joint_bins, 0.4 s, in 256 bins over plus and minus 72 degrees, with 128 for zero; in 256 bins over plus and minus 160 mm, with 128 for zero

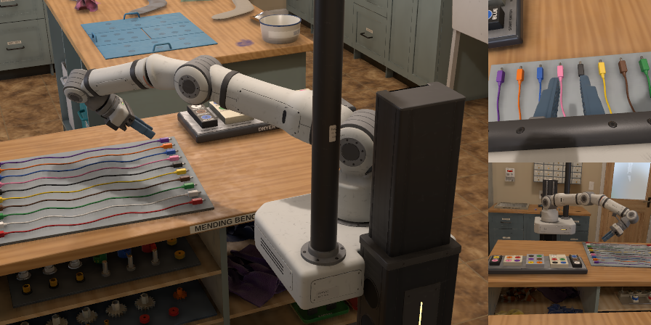R joints -40 74 33 -34 107 -46, 628 329 116, -4 -74 -68, -100 5 0, 26. Torso joints 544. Base. Camera -1238 728 937, 85 -30 -44, -35 -94 -2

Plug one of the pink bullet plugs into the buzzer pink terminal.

131 135 121 128 125 126 60 128 128 128 128
